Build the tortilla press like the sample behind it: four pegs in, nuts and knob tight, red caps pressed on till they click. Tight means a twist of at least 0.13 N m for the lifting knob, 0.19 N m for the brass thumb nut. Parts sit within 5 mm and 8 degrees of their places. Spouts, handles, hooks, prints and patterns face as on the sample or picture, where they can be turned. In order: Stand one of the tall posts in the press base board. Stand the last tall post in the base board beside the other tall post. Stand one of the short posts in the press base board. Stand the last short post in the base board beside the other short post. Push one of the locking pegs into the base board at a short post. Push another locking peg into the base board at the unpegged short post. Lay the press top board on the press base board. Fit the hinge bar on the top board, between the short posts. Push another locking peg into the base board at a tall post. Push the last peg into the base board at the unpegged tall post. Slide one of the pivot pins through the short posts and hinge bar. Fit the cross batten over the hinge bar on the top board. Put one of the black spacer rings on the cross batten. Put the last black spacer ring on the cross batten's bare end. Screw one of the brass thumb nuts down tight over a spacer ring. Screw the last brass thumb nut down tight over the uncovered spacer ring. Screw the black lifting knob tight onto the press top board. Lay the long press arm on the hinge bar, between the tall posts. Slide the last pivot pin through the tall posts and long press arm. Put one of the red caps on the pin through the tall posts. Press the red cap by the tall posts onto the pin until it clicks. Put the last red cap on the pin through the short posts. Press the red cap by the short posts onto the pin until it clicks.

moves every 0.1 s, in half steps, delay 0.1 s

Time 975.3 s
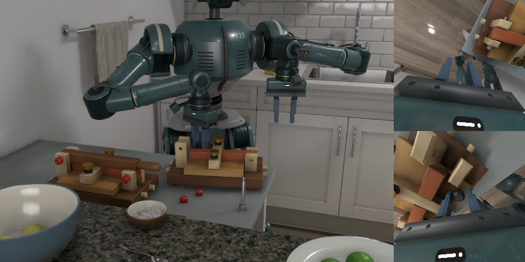C518 R504620569500600500428500570033e430580564 L567597566500600499401500510035e629558605

R498500501500386500500
R500500500502386499500
R500500500502386499500e495478494
R500500500500386500500
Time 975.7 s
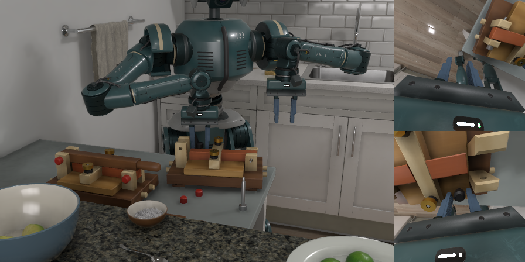C518 R503620569500600500400500494033e429577563 L567597566500600499401500510035e629558605

R500500500499386498500
R500500500499386498500
R500500500500386500500
R500500500500386500500
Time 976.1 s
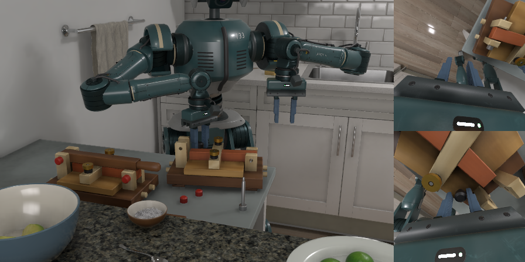C518 R503620569500600500445500417033e429573562 L567597566500600499401500510035e629558605

R500500500500386500500
R500500500500386500500
R500500500500386500500
R500500500502386499500
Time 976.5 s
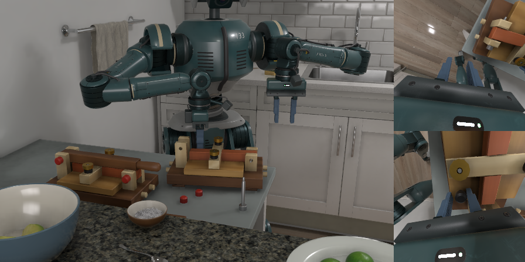C518 R503620569500600500514500401033e429571561 L567597566500600499401500510035e629558605

R500500500502386499500e498482497
R500500500500386500500
R500498500499386498500
R500500500500386500500
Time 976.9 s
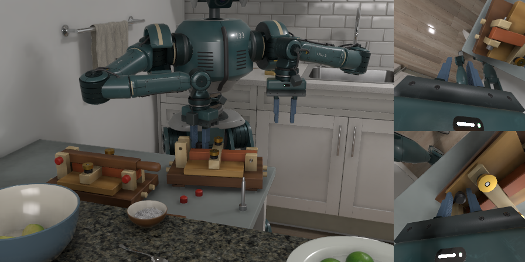C518 R503620569500600500582500443033e428568560 L567597566500600499401500510035e629558605

R500500500500386500500
R500500500500386500500
R500500500500386500500
R500500500500386500500
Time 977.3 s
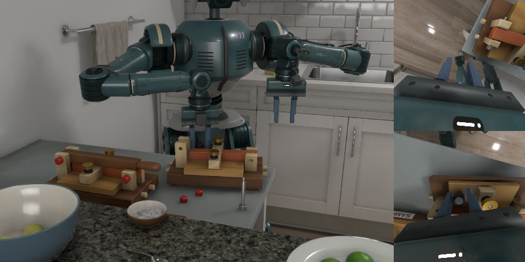C518 R503620569500600500598500522033e428566560 L567597566500600499401500510035e629558605

R500500500500386500500
R500500500500386500500e498486497
R500500500500390500500
R500500500500408500500
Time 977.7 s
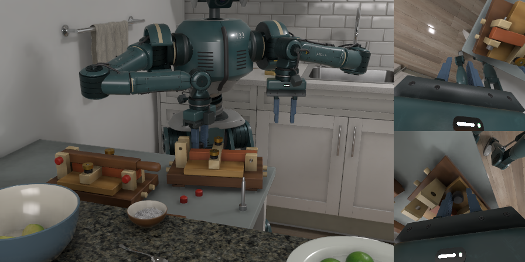C518 R503620569500600500550500587033e429564559 L567597566500600499401500510035e629558605

R500500500502432499500
R500500500502464499500
R500500500500488500500
hold
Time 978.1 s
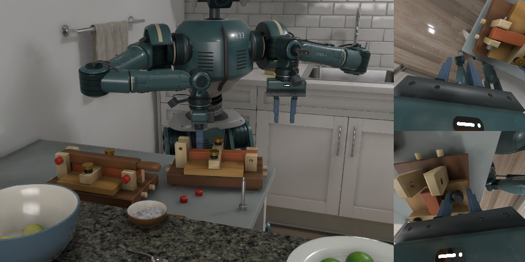C518 R503620569500600500501500600033e428563559 L567597566500600499401500510035e629558605

hold
R500500500500502500495
hold
hold
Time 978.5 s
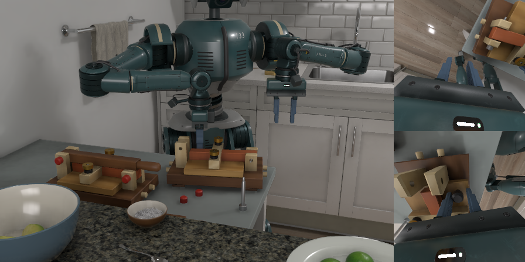C518 R503620569500600500501500600028e429563559 L567597566500600499401500510035e629558605

R500500500500506500495
R500500500500534500500
R498502501500568500495
R498502501500594500500
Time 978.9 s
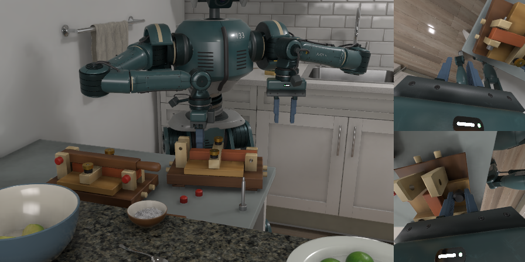C518 R504620569501600500525500597025e428564559 L567597566500600499401500510035e629558605

R497502500501610502500e498506501
R497504500501618502500
R500504497501620502500
R500504497501620502500
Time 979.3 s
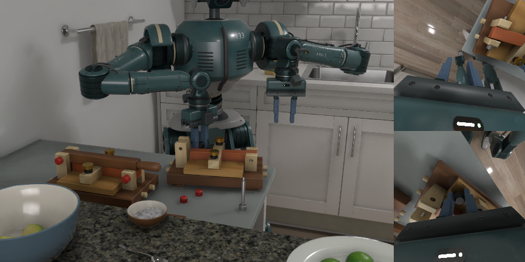C518 R503620570500600500581500559025e428565560 L567597566500600499401500510035e629558605

R499504496500620500500
R499504496500620500500
R499504496500620500500
R498504497500620500500e498508504
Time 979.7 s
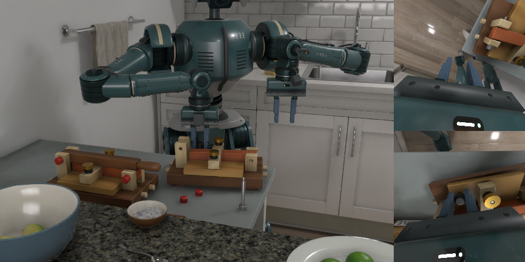C518 R504620569500600500598500479025e429568560 L567597566500600499401500510035e629558605

R496504498500620500500
R496504498501620502500
R494504499501620502500
R492504499501622502500
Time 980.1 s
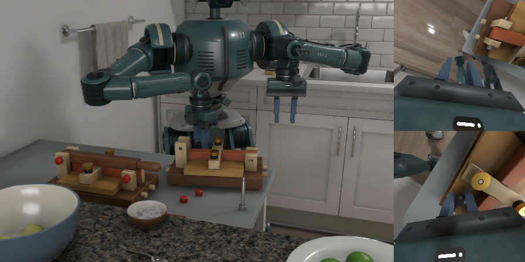C518 R505620569501600500540500408025e429571561 L567598566500600499401500510035e629558605

R491504502501620502500
R493504501501620502500
R494504502501620502500e498510504
R494504505501618502500
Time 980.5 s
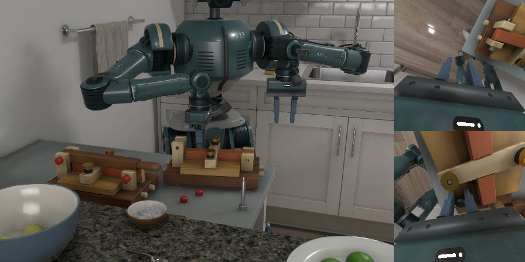C518 R504620568501600499457500410021e429574562 L567598566500600499401500510035e629558605

R494504505501618502495
R494506505504618502500
R495506507503616500495
R496506511503582500500
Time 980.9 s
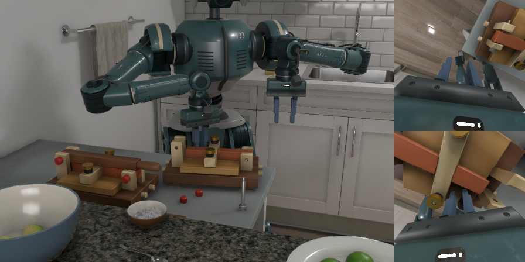C518 R504620568501600499404501472011e429577563 L567597566500600499401500510035e629558605

R497506510501534502497
hold
R502506509503500500497
hold
